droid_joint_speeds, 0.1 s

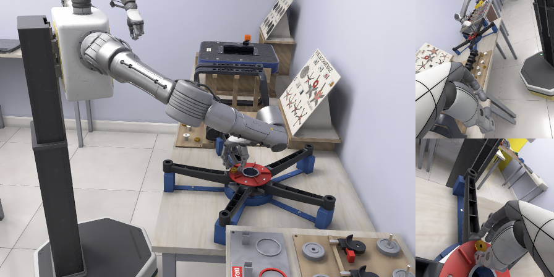R joints 41 79 -67 81 -55 80 54, 464 -433 884, 2 2 -100, -55 84 0, 26, tips 15 30 134, 26 72 135, 7 72 135, -11 44 69. L joints 80 119 -91 103 145 -77 -90, 366 579 1092, 0 0 -100, -17 99 0, 4, tips 17 -36 122, 19 -66 124, 7 -47 80, -11 -43 71. Torso joints 761. Base. Camera -116 -1516 1620, 36 81 -46, 92 -38 4

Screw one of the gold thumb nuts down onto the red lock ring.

[0.45, -0.33, -0.23, -0.04, -0.90, 0.87, -1.39, 0.75, 0.000, 0.000, 0.000, 0.000, 0.000, 0.000, 0.000, 0.000, 0.000, 0.000, 0.000, 0.000, 0.00, 0.00, 0.00, 0.00, 0.00, 0.00, 0.00, 0.96, 0.000, 0.000, 0.000, 0.000, 0.000, 0.000, 0.000, 0.000, 0.000, 0.000, 0.000, 0.000, 0.000, 0.000, 0.000, 0.00]
